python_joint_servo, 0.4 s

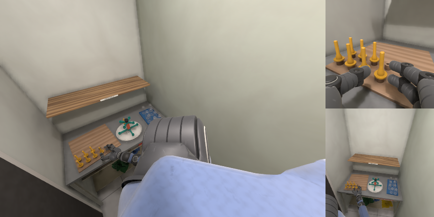R joints -18 18 7 100 1 -8 110, 700 -487 858, 96 -12 -24, -12 -99 -1, 35, tips 0 -30 176, 15 28 178, -15 28 178. Torso joints 932. Base. Head -77 38. Camera 70 -91 1760, 18 -77 -62, -97 -23 0
arm.servo_j([-0.321, 0.307, 0.121, 1.745, 0.019, -0.133, 1.915])
arm.gripper.move(0.035)
arm.move_thumb(0.000, -0.030, 0.176)
arm.move_index(0.015, 0.028, 0.178)
arm.move_middle(-0.015, 0.028, 0.178)
torso.move(0.932)
base.move(0.000, 0.000, 0.000)
head.move(-1.343, 0.663)

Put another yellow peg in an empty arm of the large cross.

arm.servo_j([-0.243, 0.308, 0.109, 1.651, 0.010, -0.110, 1.902])
arm.gripper.move(0.007)
arm.move_thumb(0.000, -0.016, 0.173)
arm.move_index(0.015, 0.017, 0.175)
arm.move_middle(-0.015, 0.017, 0.175)
head.move(-1.342, 0.663)
